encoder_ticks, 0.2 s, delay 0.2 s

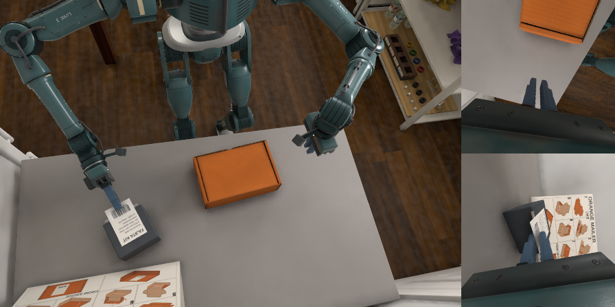R joints 54 78 -93 95 -92 -21 82, 536 -404 80, 92 28 -28, 27 7 96, 9. L joints 74 33 -67 86 75 -103 -41, 523 177 158, 1 0 -100, -100 -1 -1, 10. Torso joints 417. Base. Camera 814 -226 1035, -35 18 -92, 27 96 8
2667,2937,985,3126,1004,1803,2982,9,2890,2424,1287,3023,2899,880,1577,10,417,0,0,2048

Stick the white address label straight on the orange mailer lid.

2666,2935,984,3122,999,1800,2987,0,2890,2422,1286,3020,2899,879,1576,10,417,0,0,2048
